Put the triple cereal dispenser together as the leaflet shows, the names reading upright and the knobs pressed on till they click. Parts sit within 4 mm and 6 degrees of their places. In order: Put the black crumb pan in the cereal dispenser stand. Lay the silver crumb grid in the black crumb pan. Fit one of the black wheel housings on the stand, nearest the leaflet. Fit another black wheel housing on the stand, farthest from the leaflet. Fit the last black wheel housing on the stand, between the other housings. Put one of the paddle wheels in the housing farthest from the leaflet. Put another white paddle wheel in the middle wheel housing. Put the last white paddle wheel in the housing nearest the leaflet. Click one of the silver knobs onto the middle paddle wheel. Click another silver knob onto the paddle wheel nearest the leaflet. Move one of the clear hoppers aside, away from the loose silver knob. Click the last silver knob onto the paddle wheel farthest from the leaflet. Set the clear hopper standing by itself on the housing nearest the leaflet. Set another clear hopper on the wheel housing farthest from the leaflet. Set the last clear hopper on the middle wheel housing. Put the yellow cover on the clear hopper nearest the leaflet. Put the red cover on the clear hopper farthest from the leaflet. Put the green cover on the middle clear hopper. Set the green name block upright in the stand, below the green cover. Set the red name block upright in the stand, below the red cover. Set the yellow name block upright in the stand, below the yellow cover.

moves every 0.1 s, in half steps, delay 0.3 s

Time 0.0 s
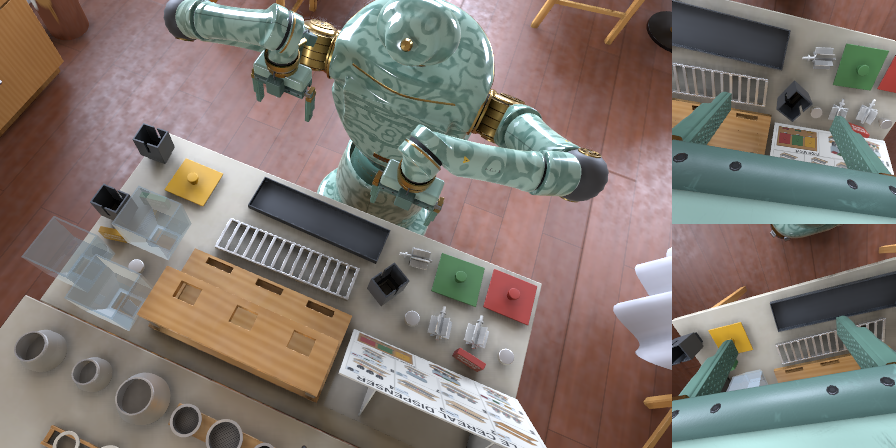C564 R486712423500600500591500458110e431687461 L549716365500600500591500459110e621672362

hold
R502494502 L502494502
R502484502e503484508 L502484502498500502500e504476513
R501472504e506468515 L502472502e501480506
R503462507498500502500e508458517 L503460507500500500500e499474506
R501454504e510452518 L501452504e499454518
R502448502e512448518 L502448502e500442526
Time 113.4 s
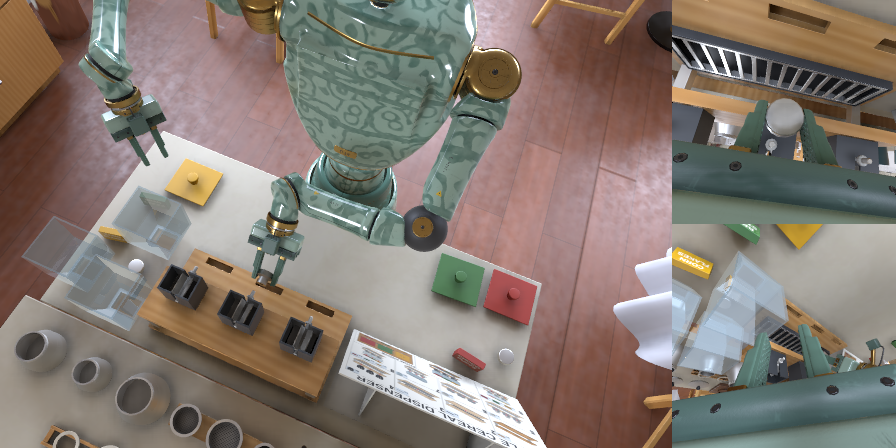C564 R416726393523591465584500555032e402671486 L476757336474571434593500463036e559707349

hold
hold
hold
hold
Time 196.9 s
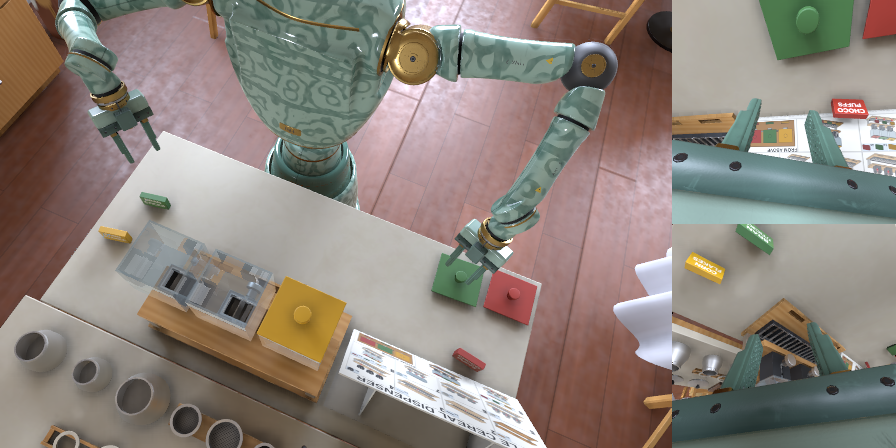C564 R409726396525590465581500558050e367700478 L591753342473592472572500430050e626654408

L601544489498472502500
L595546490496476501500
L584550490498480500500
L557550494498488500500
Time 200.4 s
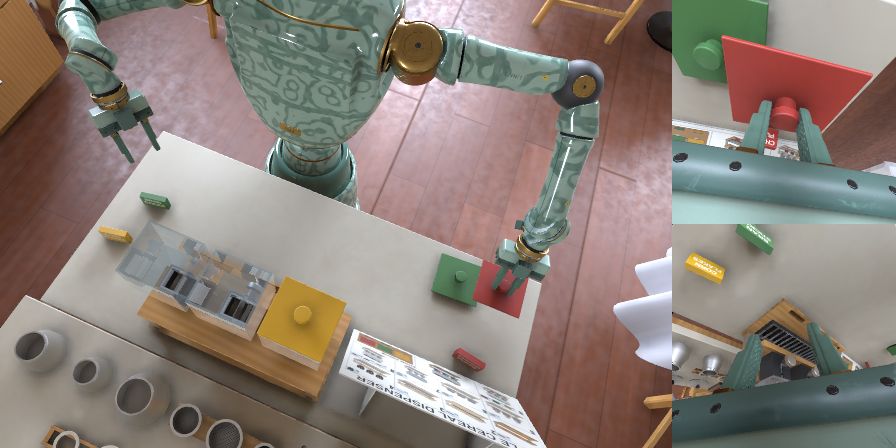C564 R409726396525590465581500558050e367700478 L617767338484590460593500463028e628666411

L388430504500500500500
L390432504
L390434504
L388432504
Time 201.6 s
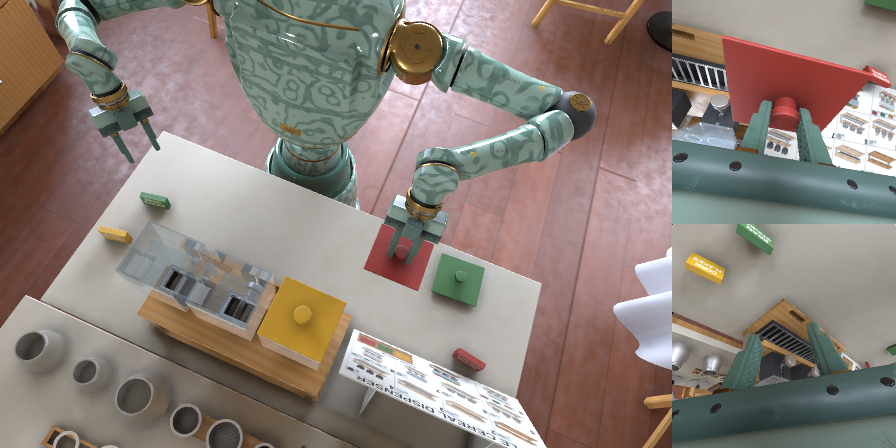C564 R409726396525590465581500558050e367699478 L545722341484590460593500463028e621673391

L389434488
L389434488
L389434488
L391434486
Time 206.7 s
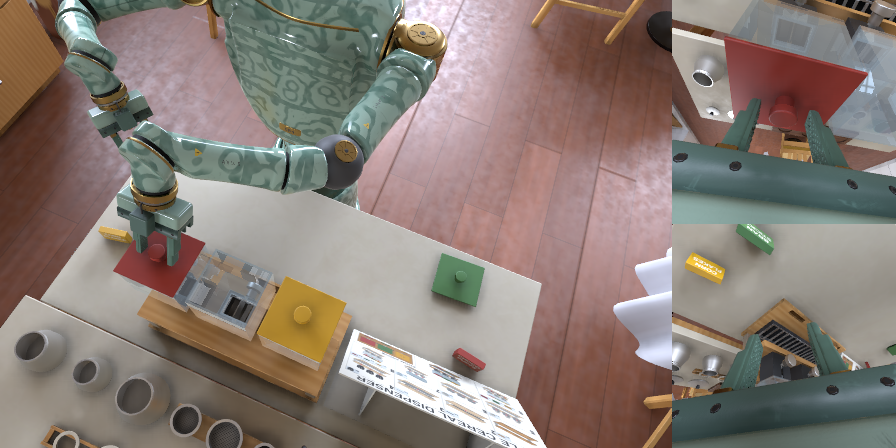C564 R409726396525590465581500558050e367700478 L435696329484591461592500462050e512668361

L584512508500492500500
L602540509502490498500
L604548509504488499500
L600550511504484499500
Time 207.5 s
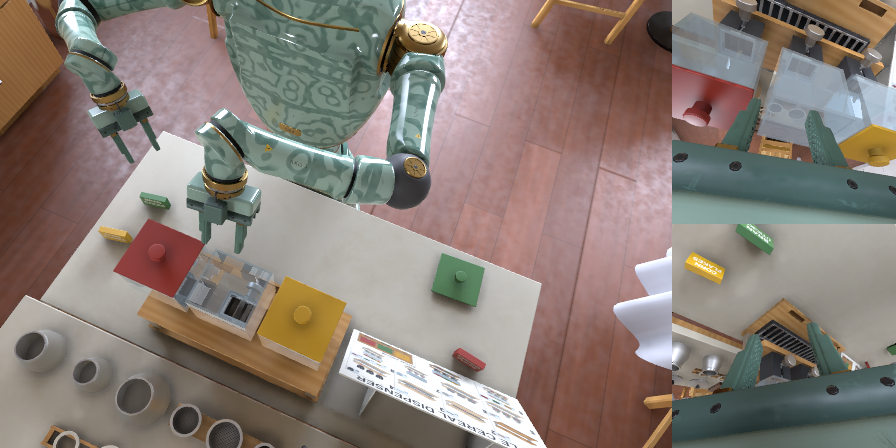C564 R409726396525590465581500558050e367700478 L466697334488591460596501473050e540665351

L600554511505482497500e584530508
L601554511503482496500
L601552511500484498500
L601552511500484498500
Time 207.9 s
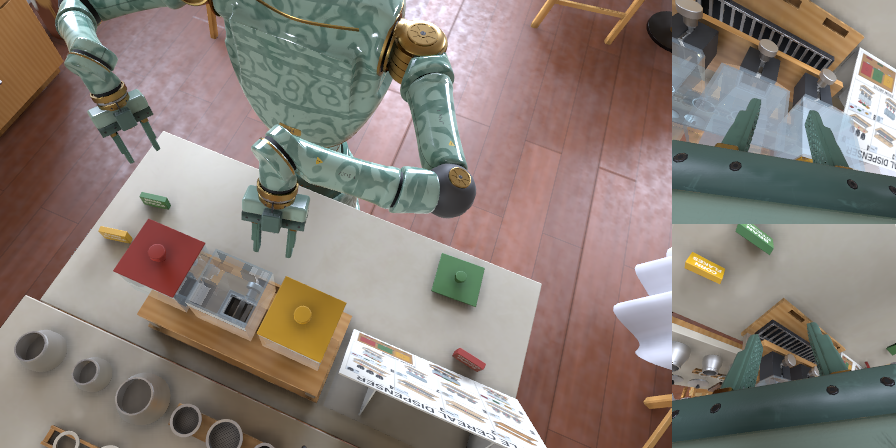C564 R409726396525590465581500558050e367700479 L487709336493592460599501485050e560670350

L601552511502484498500
L600552511502484498500
L600552511500484498500
L600552511500482498500
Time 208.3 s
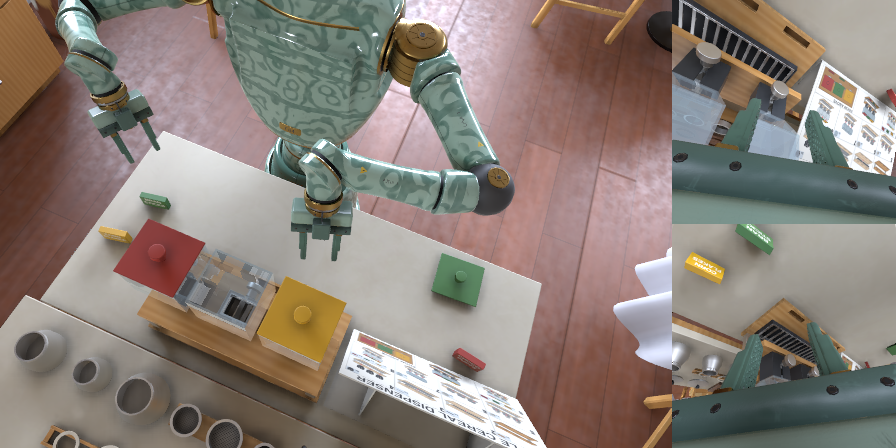C564 R409726396525590465581500558050e368699479 L510721338499592460600500497050e580676355

L601552511500482500500
L601550513500484500500
L599550513500486498500
L600550511498484498500
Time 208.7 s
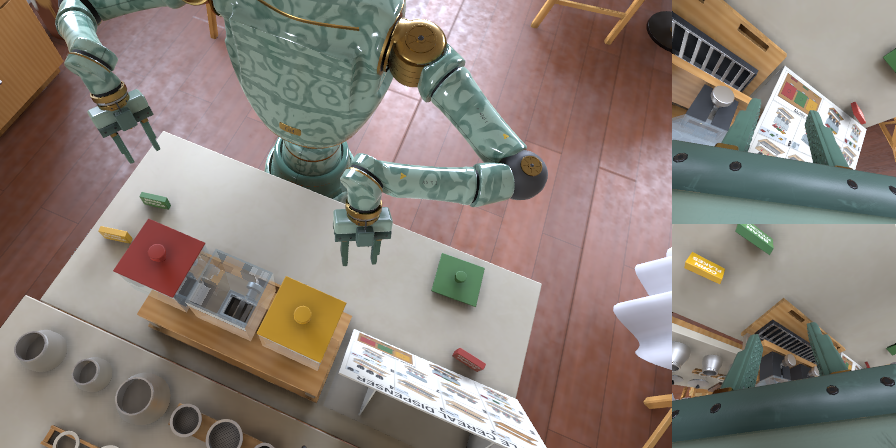C564 R409726396525590465581500558050e367699479 L531732340504592461599500510050e599680366

L600550511498484498500
L600550511498484500500
L600550511498484500500
L600550511498484500500
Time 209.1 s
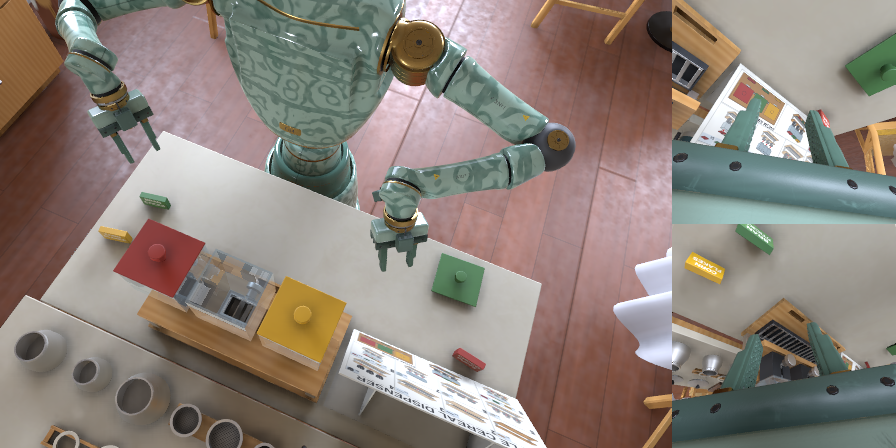C564 R409726396525590465581500558050e367699479 L553744343509592461597500522050e615679382

L599550513498484498500
L599550513498486498500
L597552512498488500500
L593556512498490500500
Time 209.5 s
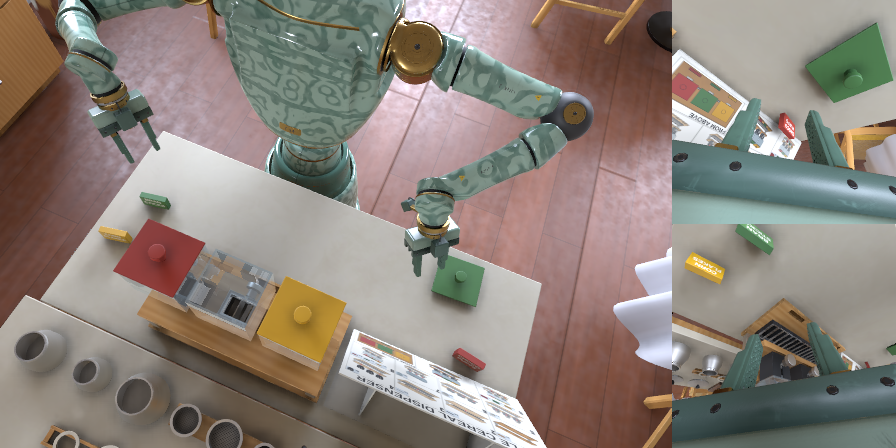C564 R409726396525590465581500558050e367699479 L575755345514591461594500534050e623673396

L583556510500494500500
L556554506500496500500
L526546504
L508526501
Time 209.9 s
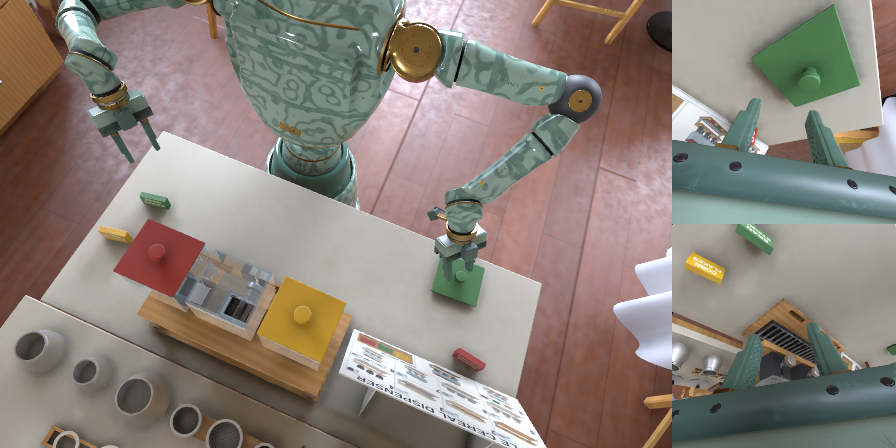C564 R409726396525590465581500558050e367699479 L596768347518591462591500542050e626669402

hold
hold
hold
L500500500
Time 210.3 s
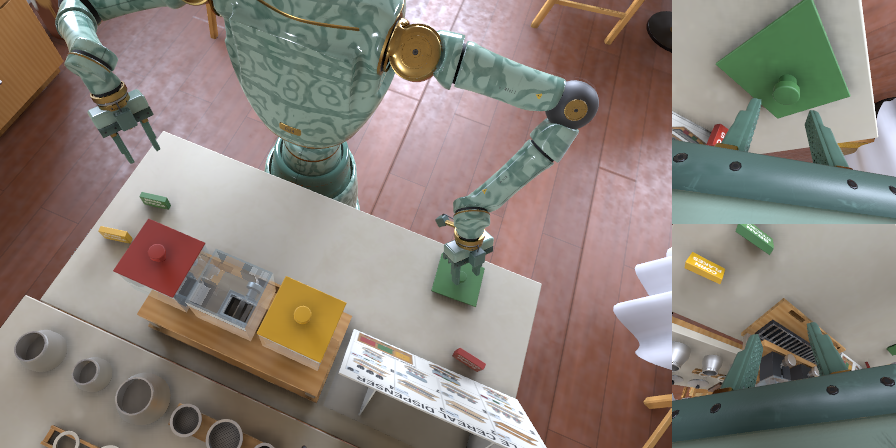C564 R409726396525590465581500558050e367699479 L601776348518591462590500543050e626671401

hold
L500508502
L498526502
L498536502500500502500
L500536502
L499526504500500502500
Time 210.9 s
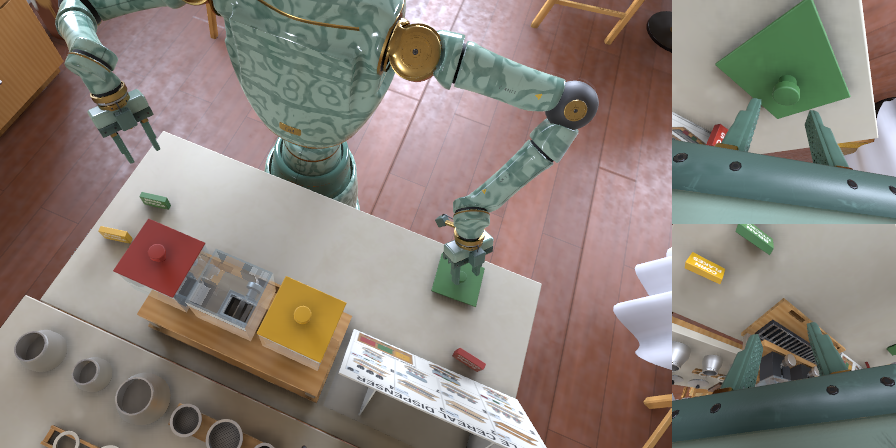C564 R409726396525590465581500558050e367699479 L601777348518591462590500543050e625671400

hold
hold
L500500500
L500500500500500500460
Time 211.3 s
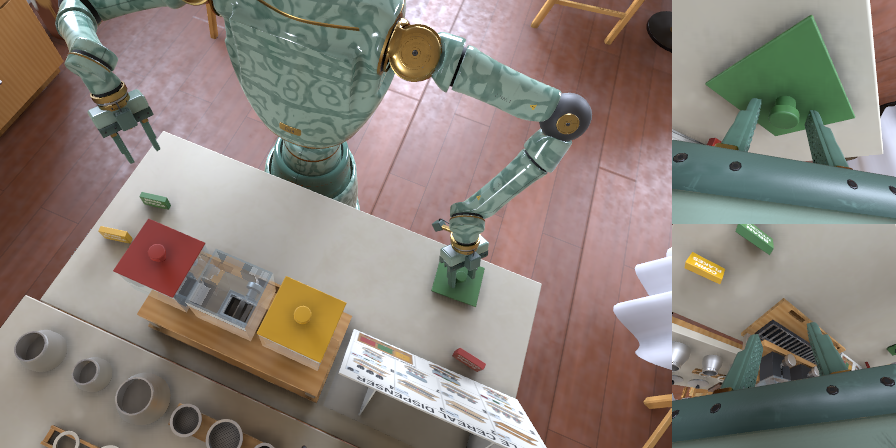C564 R409726396525590465581500558050e367699479 L601784348518591462590501543050e624676397

L500500500500500500460
L500500500500500500460
L500500500500500500490
L500500500500500500490
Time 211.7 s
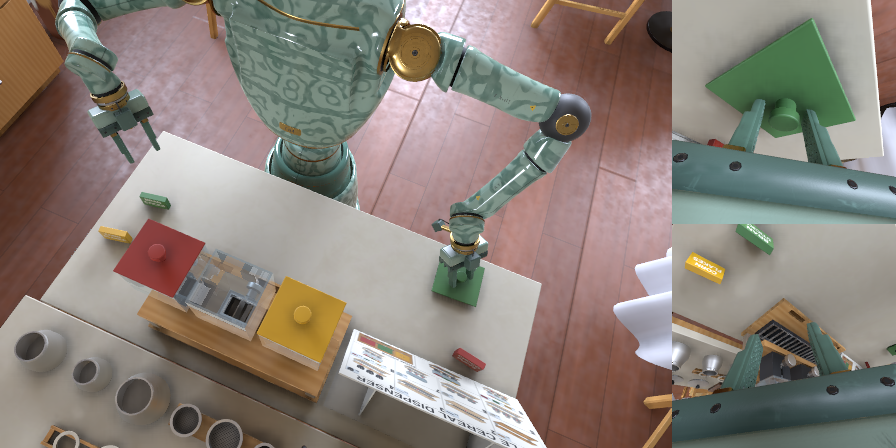C564 R409726396525590465581500558050e367699479 L601784348517591462590501543030e624676397

L500500500500500500490
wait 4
L496472499
L488444498
L464428497
L440424493
L427422491
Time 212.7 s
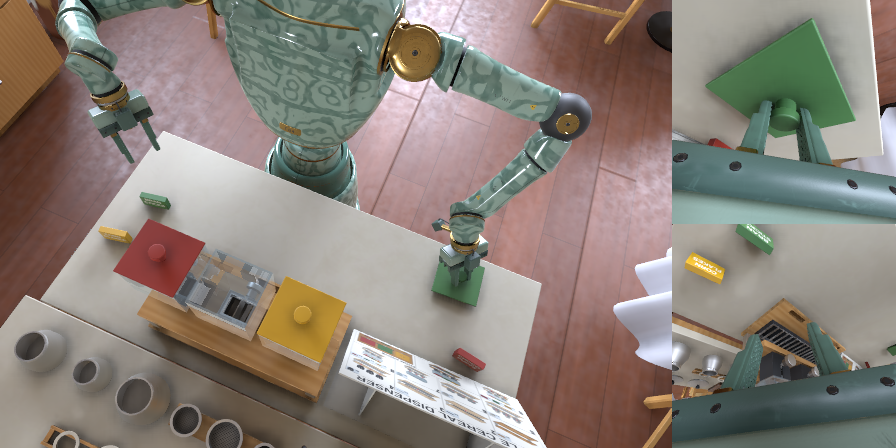C564 R409726396525590465581500558050e367699479 L600782348517591462590501543028e624675398

L425424491
L422426493
L420426492
L419424490
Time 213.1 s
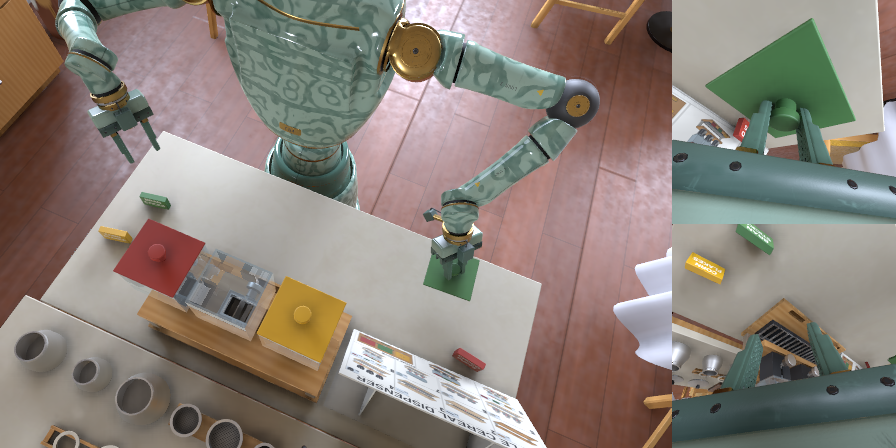C564 R409726396525590465581500558050e367699479 L589766347517591462590501543028e625670401

L421424490
L421424490
L421426490
L418424492e454516429
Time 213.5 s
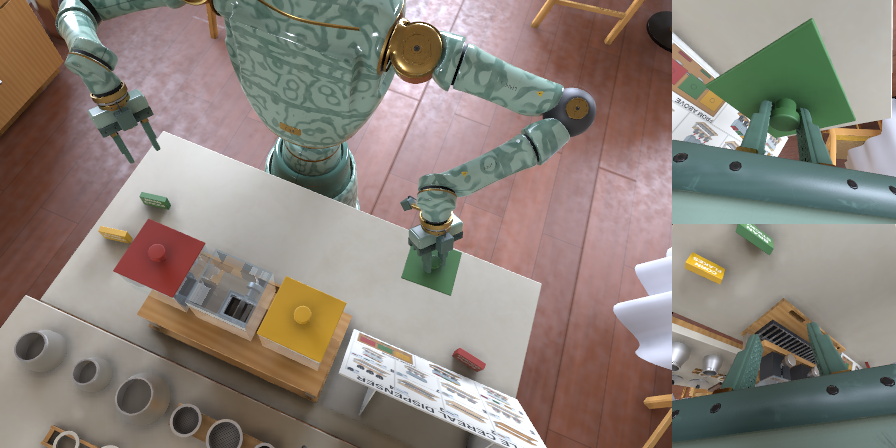C564 R409726396525590465581500558050e367699478 L572749346517591462590501543028e623672396

L421424490498502500500
L419424486
L419426486
L418426482500500500500
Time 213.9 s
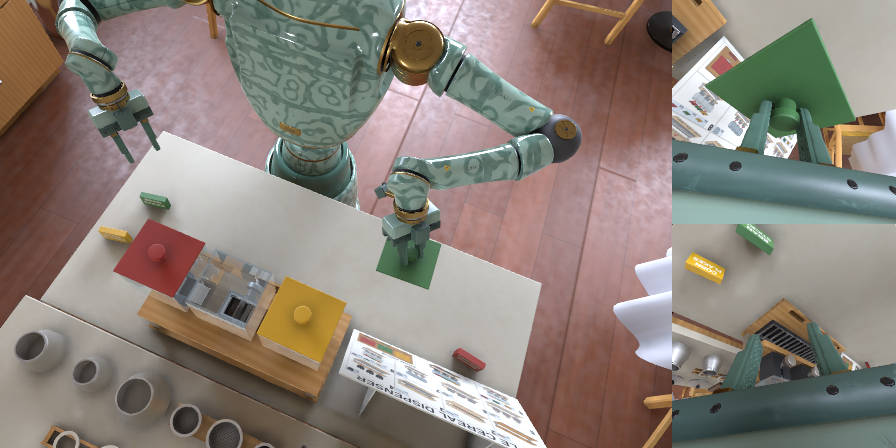C564 R409726396525590465581500558050e367700478 L555733344517591462590501543028e616677383

L418428478e422448438
L421430476500502500500e424422452
L421430474e428414465
Re500500502 L421430474e425416477
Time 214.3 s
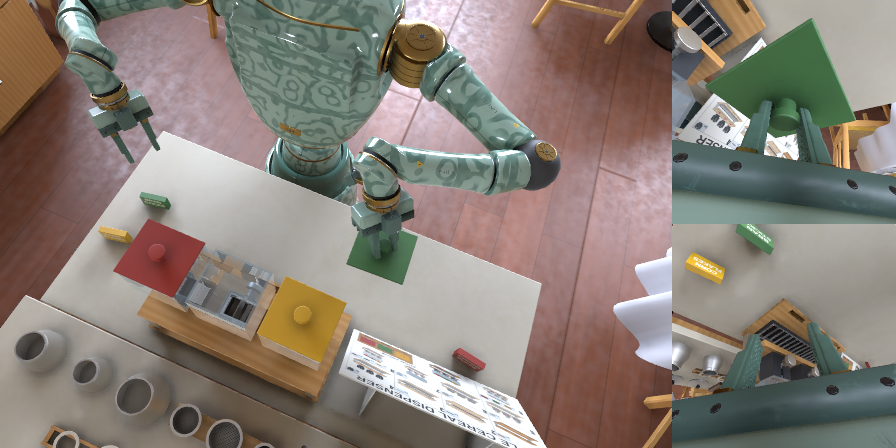C564 R409726396525590465581500558050e367700478 L538716341517591461591501542028e600674367

L421432472e426428483
L422432470e427432491
L423432471
L422430470498502500500
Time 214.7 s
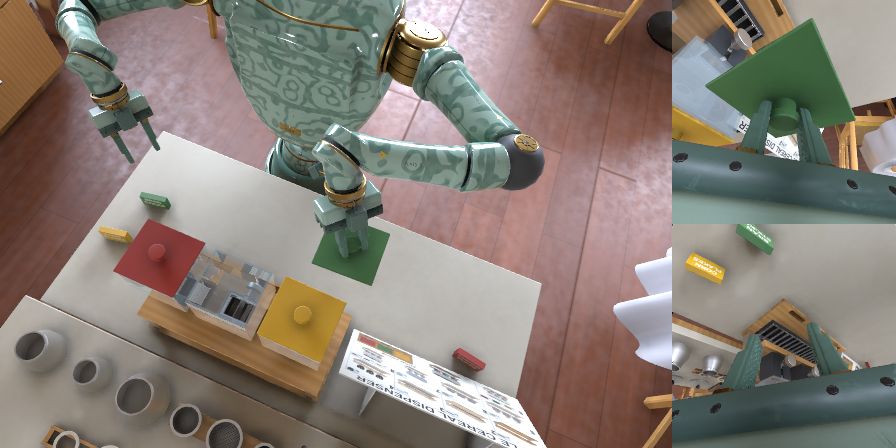C564 R409726396525590465581500558050e367700478 L521701335517591462591500541028e583657358

L422434468
L422434468
L422434470500504502500
L422434470
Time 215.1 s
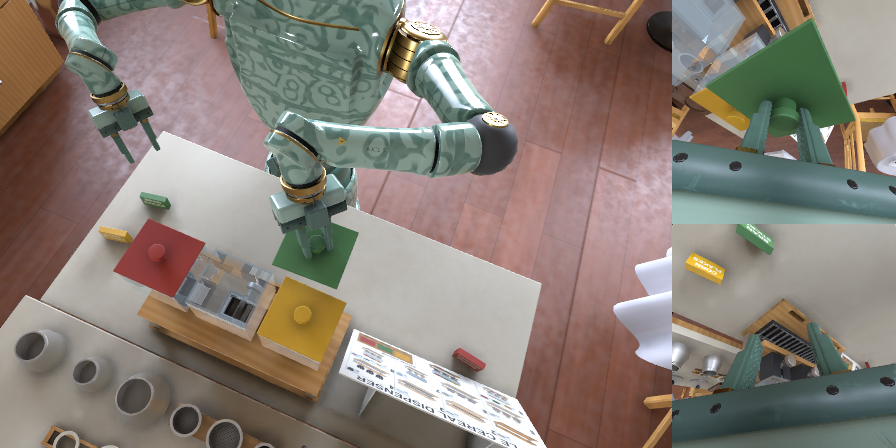C564 R409726396525590465581500558050e367699478 L503686328518591462591500541028e565643356

L420440468
L414454465
L416478467
L441532477e429542504
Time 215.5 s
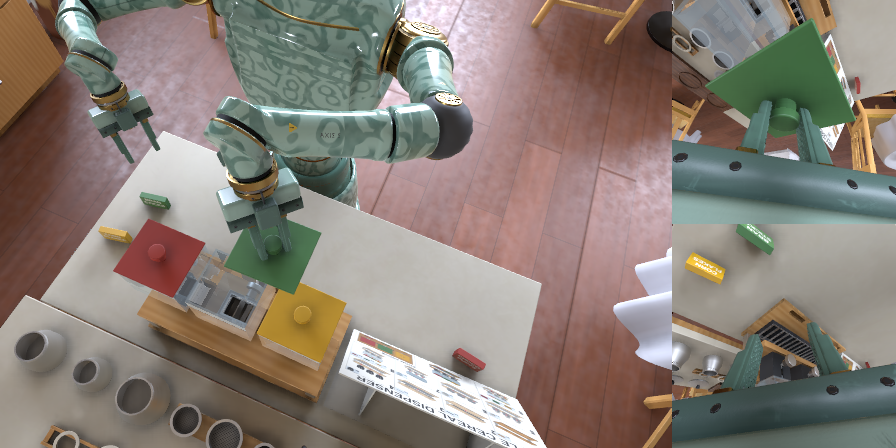C564 R409726396525590465581500558050e367699478 L486671321517591462592499540028e546636359

L468580487498502500500
L491602491
L500600498
L502580502
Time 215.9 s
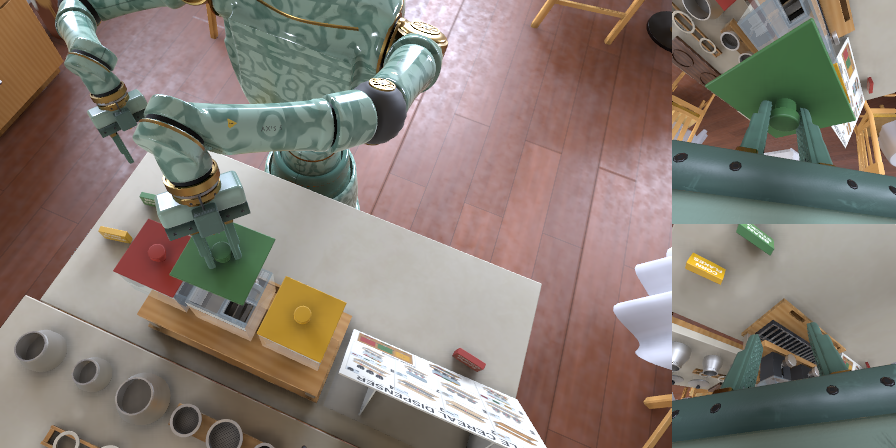C564 R409726397525590465581500558050e367699478 L469668315517591462592500540028e524639363

L502556502
L502530502
hold
hold
